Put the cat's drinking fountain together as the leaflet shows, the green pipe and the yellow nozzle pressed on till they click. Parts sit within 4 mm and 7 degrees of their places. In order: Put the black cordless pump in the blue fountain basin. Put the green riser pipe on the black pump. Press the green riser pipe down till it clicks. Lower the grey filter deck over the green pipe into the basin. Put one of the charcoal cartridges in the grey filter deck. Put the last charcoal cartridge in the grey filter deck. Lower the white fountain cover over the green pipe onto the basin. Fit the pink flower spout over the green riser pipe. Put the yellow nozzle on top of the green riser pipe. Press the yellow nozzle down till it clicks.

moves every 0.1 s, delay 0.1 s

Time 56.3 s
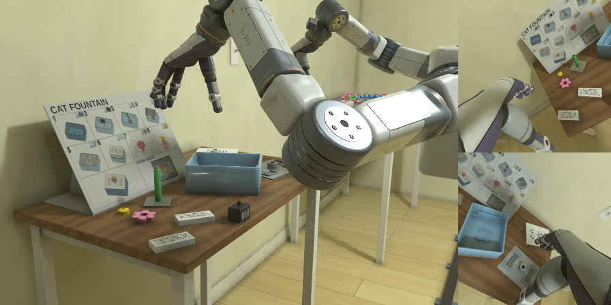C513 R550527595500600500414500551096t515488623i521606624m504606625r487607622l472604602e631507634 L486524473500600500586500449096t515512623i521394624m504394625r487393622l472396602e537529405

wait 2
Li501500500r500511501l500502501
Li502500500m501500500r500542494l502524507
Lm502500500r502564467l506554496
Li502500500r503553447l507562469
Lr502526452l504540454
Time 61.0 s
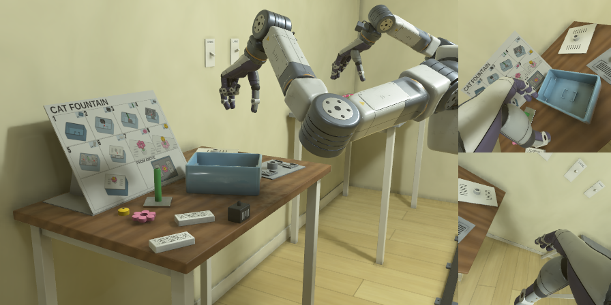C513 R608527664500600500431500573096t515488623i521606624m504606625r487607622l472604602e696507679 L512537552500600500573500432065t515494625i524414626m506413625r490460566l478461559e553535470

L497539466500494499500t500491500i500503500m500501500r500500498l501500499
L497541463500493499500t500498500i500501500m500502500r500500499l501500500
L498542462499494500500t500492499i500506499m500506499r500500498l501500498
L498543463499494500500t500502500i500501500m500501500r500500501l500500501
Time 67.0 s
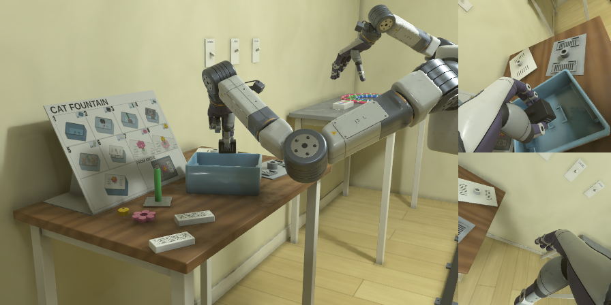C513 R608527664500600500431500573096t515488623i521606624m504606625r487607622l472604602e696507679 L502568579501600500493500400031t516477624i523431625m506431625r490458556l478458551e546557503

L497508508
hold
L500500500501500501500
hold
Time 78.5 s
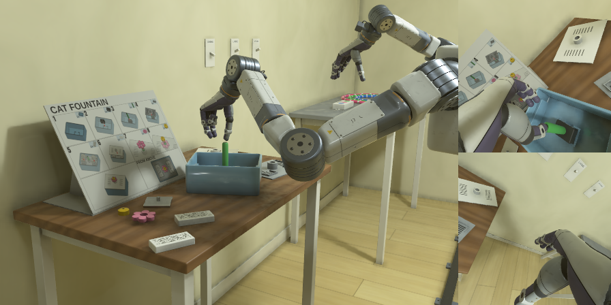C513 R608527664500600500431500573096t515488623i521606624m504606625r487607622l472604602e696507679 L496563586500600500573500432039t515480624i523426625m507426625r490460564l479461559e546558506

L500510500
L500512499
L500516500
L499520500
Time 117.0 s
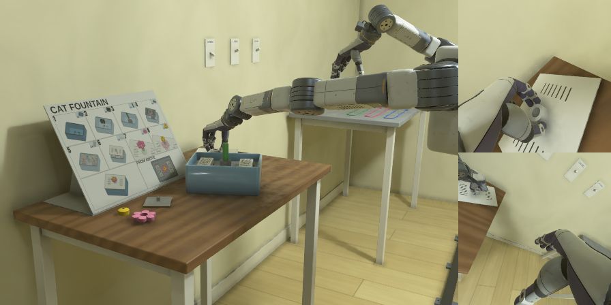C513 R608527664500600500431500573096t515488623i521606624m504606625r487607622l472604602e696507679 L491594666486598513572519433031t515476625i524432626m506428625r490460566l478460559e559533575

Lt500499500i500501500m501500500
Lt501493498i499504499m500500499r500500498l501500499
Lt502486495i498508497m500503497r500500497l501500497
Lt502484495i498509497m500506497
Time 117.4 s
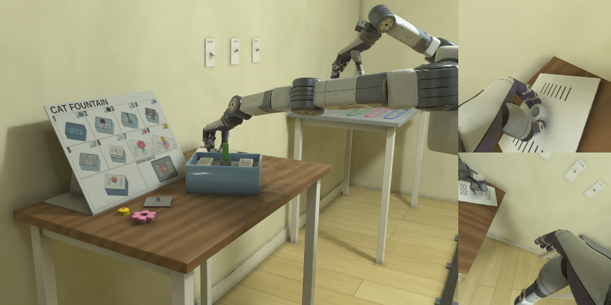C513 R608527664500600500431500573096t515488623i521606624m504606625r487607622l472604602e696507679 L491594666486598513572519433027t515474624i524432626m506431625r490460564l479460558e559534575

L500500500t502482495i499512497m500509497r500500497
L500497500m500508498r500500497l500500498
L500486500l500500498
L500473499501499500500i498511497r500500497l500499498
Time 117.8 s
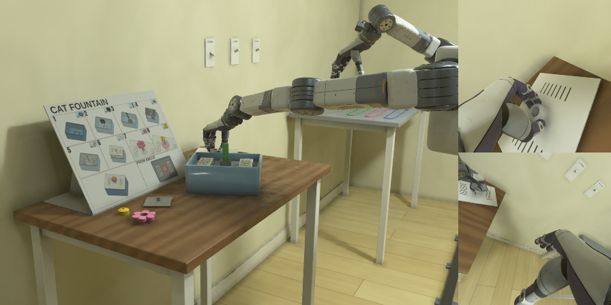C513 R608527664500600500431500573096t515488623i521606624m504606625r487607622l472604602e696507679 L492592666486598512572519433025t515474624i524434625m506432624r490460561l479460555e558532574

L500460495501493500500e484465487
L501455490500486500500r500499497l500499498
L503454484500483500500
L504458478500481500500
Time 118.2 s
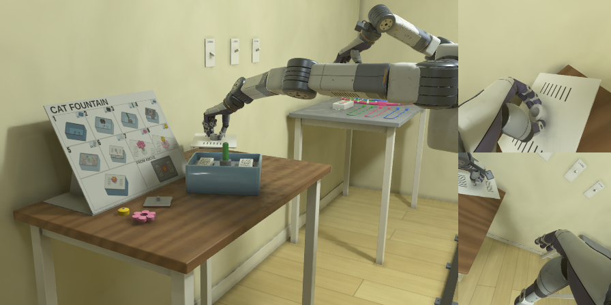C513 R608527664500600500431500573096t515488623i521606624m504606625r487607622l472604602e696507679 L492575662484598511582519446025t515474624i524434625m506432625r490459558l478459553e552517568

L503461472500481500500m500506498r500499498l500499498
L504465468499481499500e494466481
L505468464500481499500e494469480
L506471462500481499500r499498499e495471478
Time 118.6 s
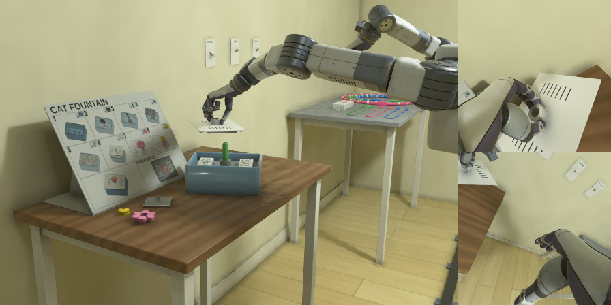C513 R608527664500600500431500573096t515488623i521606624m504606625r487607622l472604602e696507679 L493560649481598506594520470025t515474624i524434625m506432625r490458556l478458551e548502559

L505475460499481499500e496475478
L505478458499481499500e497477478
L506481457499481499500
L506482456499481499500
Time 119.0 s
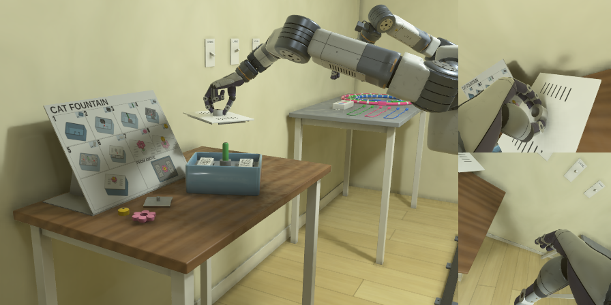C513 R608527664500600500431500573096t515488623i521606624m504606625r487607622l472604602e696507679 L496550631481598501598519497025t515474624i524434625m507432625r490457556l478458551e547492549

L506485455499481499500
L506487454500481500500
L506490454500481499500e498488477
L506492454499481499500
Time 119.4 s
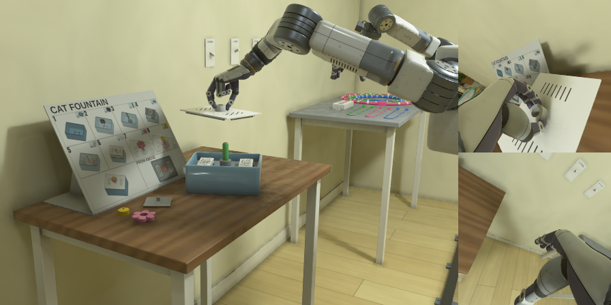C513 R608527664500600500431500573096t515488623i521606624m504606625r487607622l472604602e696507679 L498544611481598496595519524025t515474624i524434625m507432625r490457556l478458551e545487538

L506495454499481499500
L506499453499481499500
L506502453499481499500
L506507453499480499500e497501477
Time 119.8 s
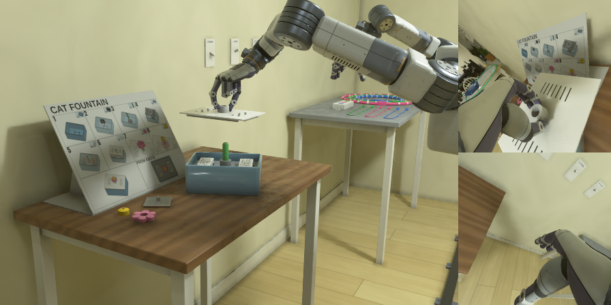C513 R608527664500600500431500573096t515488623i521606624m504606625r487607622l472604602e696507679 L501543591483598491585519549025t515474624i524434625m507432625r490457556l478458551e544486527

L505514457500481499500e497503480
L505521462500482499500
L503524474499486499500
L501523486499492499500
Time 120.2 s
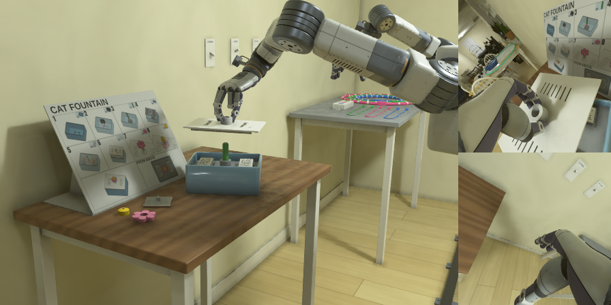C513 R608527664500600500431500573096t515488623i521606624m504606625r487607622l472604602e696507679 L503551575486598487570519569025t515474624i524434625m507432625r490457556l478458551e542489520

L501515495500496499500
L501505499
L501499500500500500500
hold
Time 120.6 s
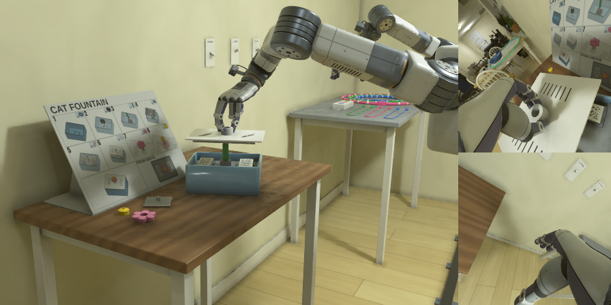C513 R608527664500600500431500573096t515488623i521606624m504606625r487607622l472604602e696507679 L503555574487598487568518571025t515474624i524434625m507432625r490457556l478458551e541491520

L500499501
L498501507
L497502514501499500500
L498504517
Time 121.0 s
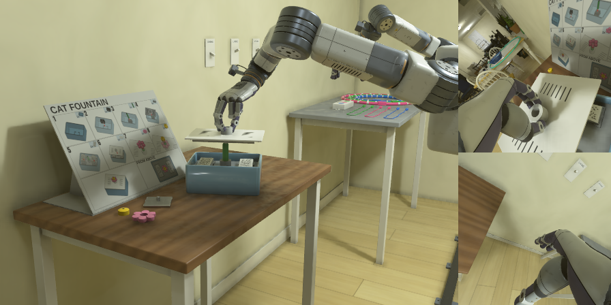C513 R608527664500600500431500573096t515488623i521606624m504606625r487607622l472604602e696507679 L502555577487598487568518571025t515474624i524434625m507432625r490457556l478458551e541491523

L498506515501499499500
L498510510
L499514505e499505508
L500519501e499505505
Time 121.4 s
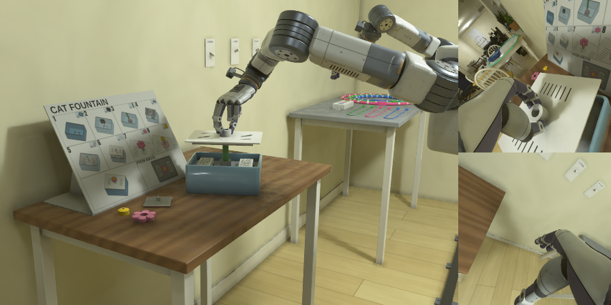C513 R608527664500600500431500573096t515488623i521606624m504606625r487607622l472604602e696507679 L501560581488599488567517572025t515474624i524434625m507432625r490457556l478458551e541493528

L500522500501500501500
L500523500502500502500
L500521500504500502500
L500516500
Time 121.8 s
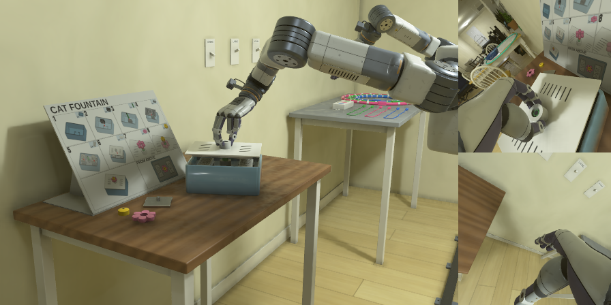C513 R608527664500600500431500573096t515488623i521606624m504606625r487607622l472604602e696507679 L501569582486599491567516573025t515474624i524434625m507432625r490457556l478458551e540497529

L500509499
L501505498
L502503497
L502503499499500499500
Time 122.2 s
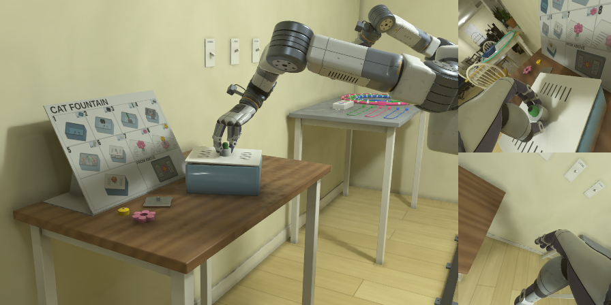C513 R608527664500600500431500573096t515488623i521606624m504606625r487607622l472604602e696507679 L502572581486599492567516573025t515474624i524434625m507432625r490457556l478458551e539499528

L500504501497500499500
L499504502497500499500
L499503502498500499500
hold
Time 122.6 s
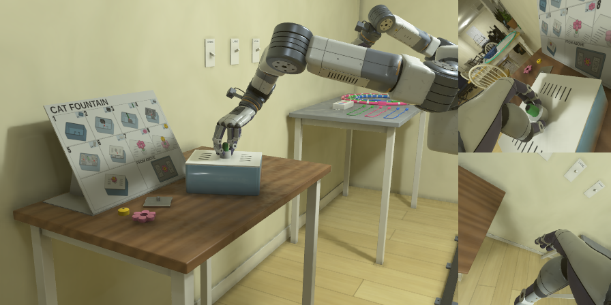C513 R608527664500600500431500573096t515488623i521606624m504606625r487607622l472604602e696507679 L501574581488599488567517572025t515474624i524434625m507432625r490457556l478458551e539500530

hold
hold
L500498500t502491498i499506498m500503499
L500497500t501500500i500501500m500501500
L500496500t500502500i500498500m500498500
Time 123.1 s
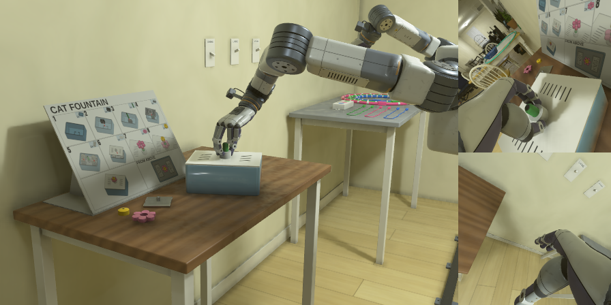C513 R608527664500600500431500573096t515488623i521606624m504606625r487607622l472604602e696507679 L501574581488599488567517572027t515475624i524434625m507432625r490457556l478458551e539500530

L500494500t500504500i500496500m500495500
L500483500t499509500i500487500m500488500r500501502l500501501e502491498
L500470500t500522500i500477500m500478501r501503503l500500503e504484496
L499457498t500519500m500482501r500501505l500501504e505479492
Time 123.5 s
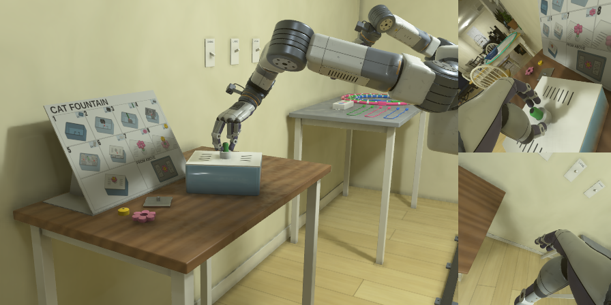C513 R608527664500600500431500573096t515488623i521606624m504606625r487607622l472604602e696507679 L501567582488599488567517572048t515484625i524421626m507420625r490458557l478459552e540496529

L496453494m500489500r500501503l501502506e505480488
L486466480501498499500r500499505e502488478
L474486464502496498500t500501500r500501505l500500503e499498469
L467503456502496498500r500501505l500500502
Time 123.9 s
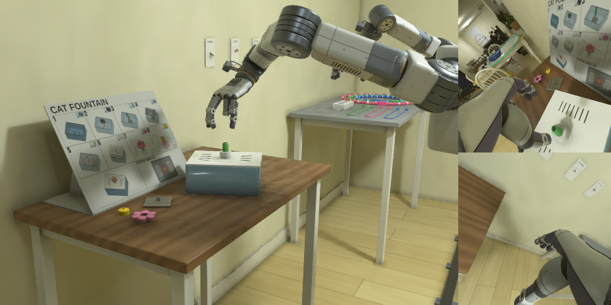C513 R608527664500600500431500573096t515488623i521606624m504606625r487607622l472604602e696507679 L496553573490599489565515574073t515497624i524409625m507409625r490459563l478460558e541491520

L467511455502496498500
L468516456502496498500
L469517458502496499500
L469519458502496499500l501500501e498522474
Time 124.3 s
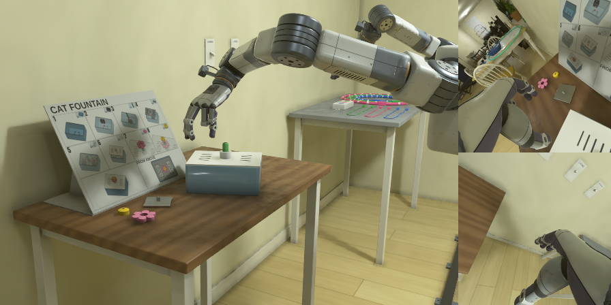C513 R608527664500600500431500573096t515488623i521606624m504606625r487607622l472604602e696507679 L482558555493599492561511578073t515497624i524409625m507409625r490460566l478460559e540497507

L469521458503496498500e498526475
L469522457503496498500
L470522458502496499500
L470522459502496499500e500520488
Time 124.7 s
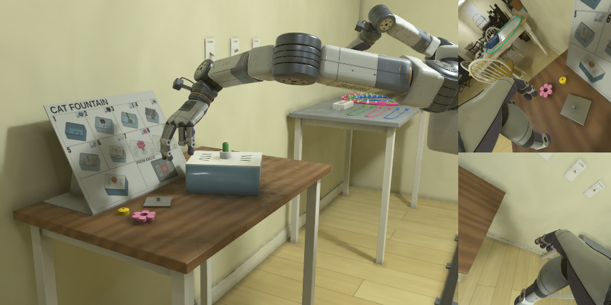C513 R608527664500600500431500573096t515488623i521606624m504606625r487607622l472604602e696507679 L469568537497600495556506582073t515497624i524409625m507409625r490460566l479460560e540506498

L470523460502496499500e499519493
L470525459502496499500e498515499
L472525461503496499500e498511503
L477522468502497499500e498511506
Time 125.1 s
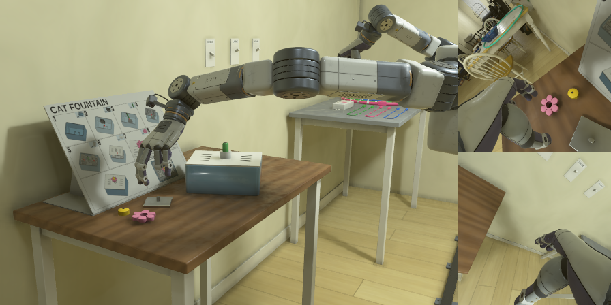C513 R608527664500600500431500573096t515488623i521606624m504606625r487607622l472604602e696507679 L457578519500600499551501586073t515497624i524409625m507409625r490460566l479460560e539513497

L483516478
L491509489
hold
hold
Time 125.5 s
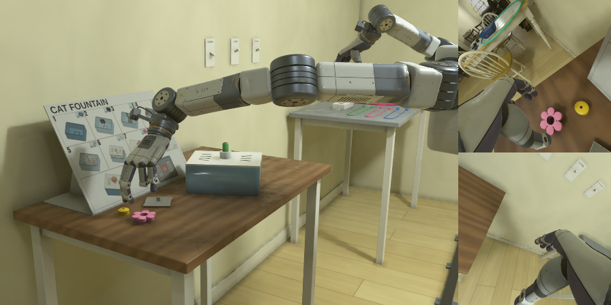C513 R608527664500600500431500573096t515488623i521606624m504606625r487607622l472604602e696507679 L452583513500600500551500586073t515497624i524409625m507409625r490460566l479460560e538516499

L500500501500499500500
L500500500
hold
L500502500t500495500i500505500m500505500
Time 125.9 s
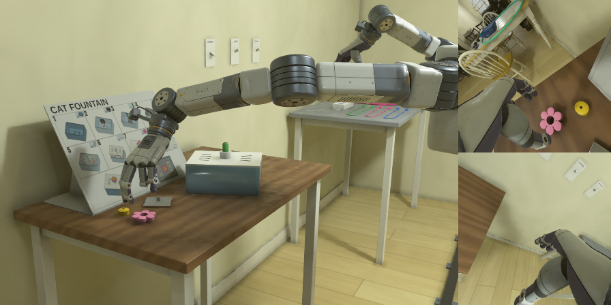C513 R608527664500600500431500573096t515488623i521606624m504606625r487607622l472604602e696507679 L452583513500600500550500587073t515497624i524409625m507409625r490460566l479460560e538516499

L501513501
L501525501501500500500i500505500m500505500
L500529501t500496500i500505500m500505500
L499526500t500496500i500505500m500505500
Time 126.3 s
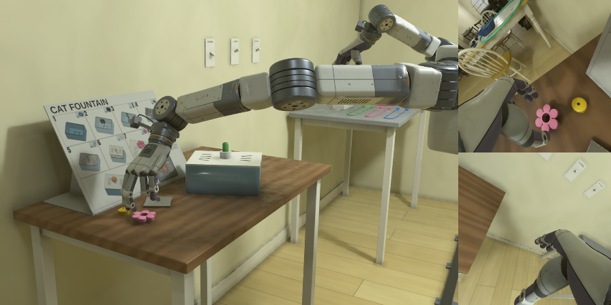C513 R608527664500600500431500573096t515488623i521606624m504606625r487607622l472604602e696507679 L452591513500600500550500587062t515492624i524415625m507415625r490460566l479460560e538519501

L500518501t500496500i500505500m500505500
L500511500t500496500i500505500m500505500
L500505500t500496500i500505500m500505500
Lt500496500i500505500m500505500
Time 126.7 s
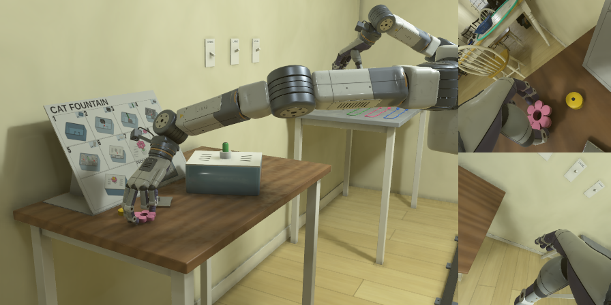C513 R608527664500600500431500573096t515488623i521606624m504606625r487607622l472604602e696507679 L452597514500600500550500587051t515488624i524421625m507421625r490460566l479460560e537522503

Lt500496500i500505500m500505500
Lt500501500i500505500m500505500
Lt500497500i500501500m500501500
Lt500489499i499504499m500503499r500500498l500500498
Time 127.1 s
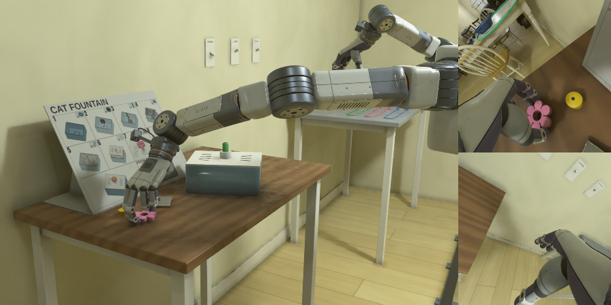C513 R608527664500600500431500573096t515488623i521606624m504606625r487607622l472604602e696507679 L452597514500600500550500587048t515488625i524425626m507426626r490460566l479460560e537522503

Lt501480497i499506499m500505498r500500497
Lt501480497i499508499m499508498l501500497
Lt502480496i499511498m499510497r500500497
Li499512498m499511497r500500497l501500498
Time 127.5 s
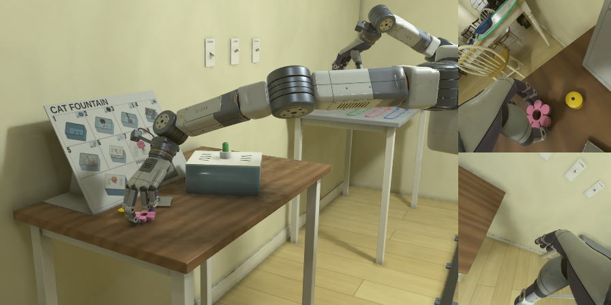C513 R608527664500600500431500573096t515488623i521606624m504606625r487607622l472604602e696507679 L452597514500600500550500587045t515484624i524424626m506425625r490460563l479460557e537522503

Lt501481497l500500498
Lr500500497l500500498
hold
L501498501i499510498r500499497l500499498
L504488506500502500500
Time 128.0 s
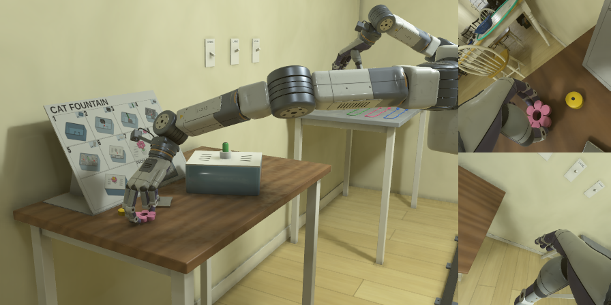C513 R608527664500600500431500573096t515488623i521606624m504606625r487607622l472604602e696507679 L452597514500600500550500587044t515485624i524425625m506426625r490460560l479460554e537522503

L509477512500504500500
L517470522500507500500m500509498r500499498l500499498e505480482
L523468532500509500500
L526469537500511500500
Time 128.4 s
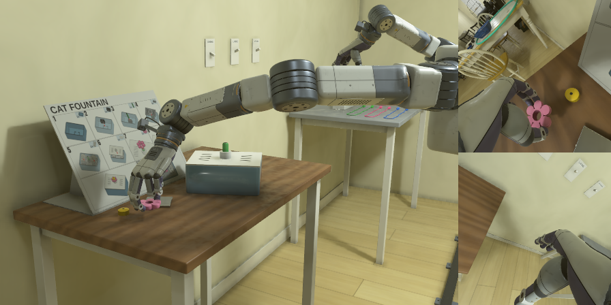C513 R608527664500600500431500573096t515488623i521606624m504606625r487607622l472604602e696507679 L457587521500600500556500583044t515485624i523425625m506426625r490459557l478459552e539515496

L527470538500511500500r499499499
L528472539500511499500
L528474540500511499500e501488501
L529475540500511499500e501487503
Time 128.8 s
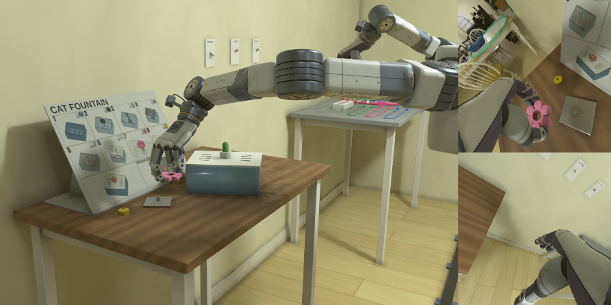C513 R608527664500600500431500573096t515488623i521606624m504606625r487607622l472604602e696507679 L469574537500600500569500572044t515485624i523425625m506426625r490458556l478458551e540510493

L529476541500511500500e500488506
L529477541500511500500e499489509
L529478542500511499500e499489511
L530480542500511499500e498490515
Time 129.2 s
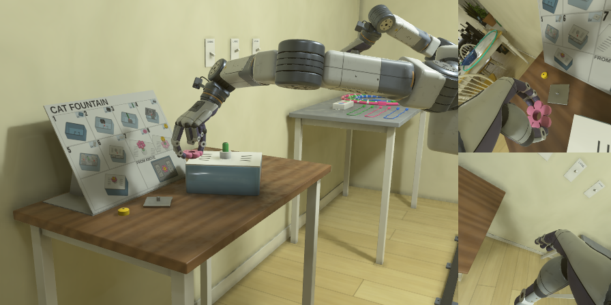C513 R608527664500600500431500573096t515488623i521606624m504606625r487607622l472604602e696507679 L482564554499600500580501560044t515485624i523425625m506426625r490458556l478458551e540505497

L530482542500511499500e498489518
L531485543501511500500e498489520
L530490541501511500500e498490522
L524501533500508499500
